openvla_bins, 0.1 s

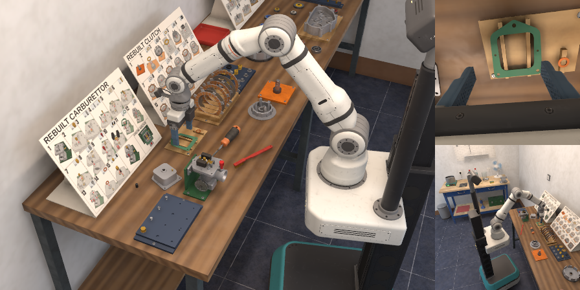R -122 -39 1878, 2 76 65, 44 -59 68, 86. Base. Camera 2119, 0 -75 -66

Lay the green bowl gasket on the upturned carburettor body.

127 129 134 129 126 129 198 128 128 128
